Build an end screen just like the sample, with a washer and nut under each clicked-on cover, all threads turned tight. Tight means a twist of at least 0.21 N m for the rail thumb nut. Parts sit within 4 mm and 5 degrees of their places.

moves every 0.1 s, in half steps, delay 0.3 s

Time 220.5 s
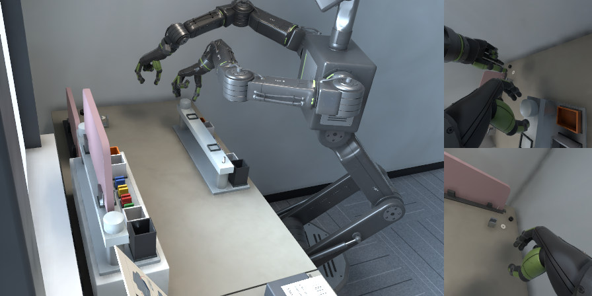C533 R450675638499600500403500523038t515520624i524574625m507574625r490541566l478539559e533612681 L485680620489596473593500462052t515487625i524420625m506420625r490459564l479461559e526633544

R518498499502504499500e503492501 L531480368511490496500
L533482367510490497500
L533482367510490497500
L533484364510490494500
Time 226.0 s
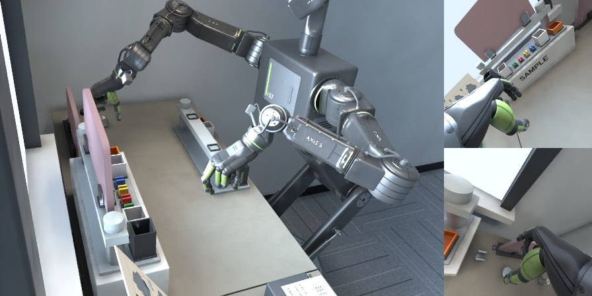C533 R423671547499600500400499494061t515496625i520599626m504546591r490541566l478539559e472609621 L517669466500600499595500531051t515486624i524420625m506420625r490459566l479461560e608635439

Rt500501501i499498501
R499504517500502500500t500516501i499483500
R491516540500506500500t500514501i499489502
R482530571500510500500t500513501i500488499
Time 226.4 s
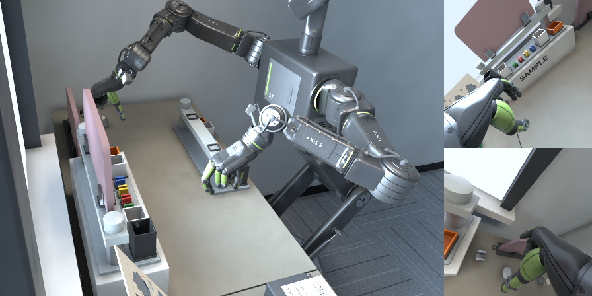C533 R423671547499600500400499494072t515488623i515606624m506544575r490541566l478539559e472609621 L517669466500600499595500531051t515486624i524420625m506420625r490459566l479461560e608635439

R474540597500514500500i501488487
R470546611500516500500i500488485e510520568
R469550616500518500500t500499497i501490485
R469548616498518501500t501503494
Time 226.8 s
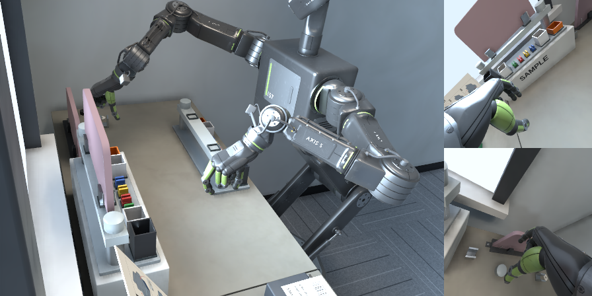C533 R419677560499600500400499501045t515505627i515586623m506544574r490541566l478539559e472612631 L517669466500600499595500531051t515486624i524420625m506420625r490459566l479461560e608635439

R471550615500518500500t501509487i501496497
R471548615500518500500t501511483i501497499
R470548613500518500500t500510487i500497500
R470548613500518500500t500505498i501496499
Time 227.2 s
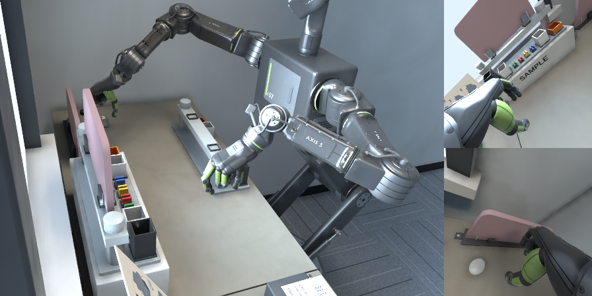C533 R412688585499600500401499514036t516509620i516576608m506544574r490541566l478539559e476618646 L517669466500600499595500531051t515486624i524420625m506420625r490459566l479461560e608635439

R471548615501518502500t500510501i502487496m500500497r500500498l501500498
R472548610501518502500t500504498i500497499m500499500r500499500l501500500
R472550602500518500500t501512493i501492497m500500498r500500498l501500499
R478550585500516500500t500495497i499508502m500500502r500500501l500500501
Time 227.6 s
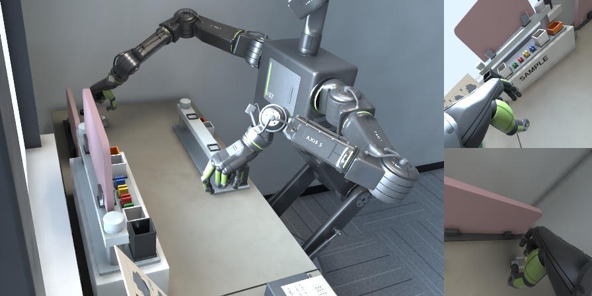C533 R405699610500600500404500527023t516519610i517570606m506544574r490541566l478539559e480625656 L517669466500600499595500531051t515486624i524420625m506420625r490459566l479461560e608635439

R484548563501510502500t500496500m500500501
R490546538
R497546518
R501534506
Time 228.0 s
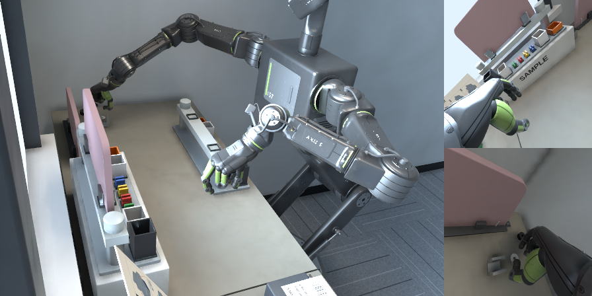C533 R400711629500600500407500538020t516522606i517571607m506544574r490540566l479539559e482631659 L517669467500600499595500531051t515486624i524420625m506420625r490459566l479461560e608635439

R501516502
hold
R503498501
hold
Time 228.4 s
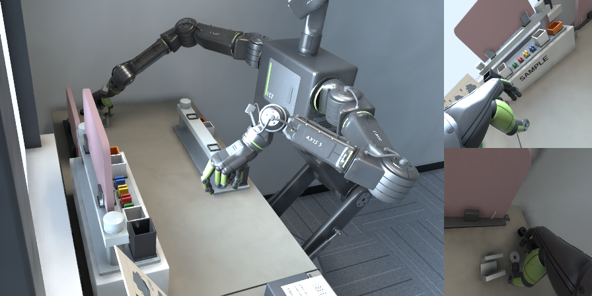C533 R399718631499600500407499538023t516521607i517574607m506543574r490540566l479539559e481634657 L517669467500600499595500531051t515486624i524420625m506420625r490459566l479461560e608635439

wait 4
R501496497
hold
hold
R503500501
